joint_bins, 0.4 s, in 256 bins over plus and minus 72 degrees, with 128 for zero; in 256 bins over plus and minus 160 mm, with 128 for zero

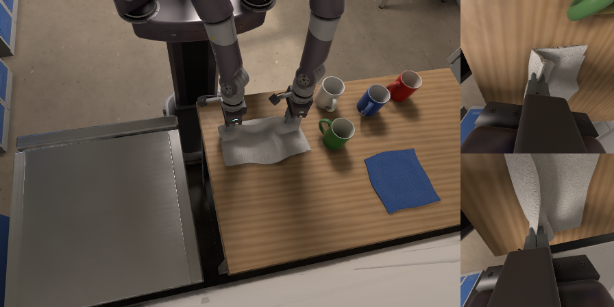R joints -34 47 10 100 -10 19 -46, 419 40 85, 9 -1 -100, 100 1 9, 6. L joints 11 42 12 113 28 9 47, 424 246 83, 10 -5 -99, 99 -8 10, 3. Torso joints 806. Camera 875 -119 987, -37 14 -92, 20 98 7

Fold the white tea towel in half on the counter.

126 132 131 130 143 126 117 8 129 133 132 129 127 126 127 13 128
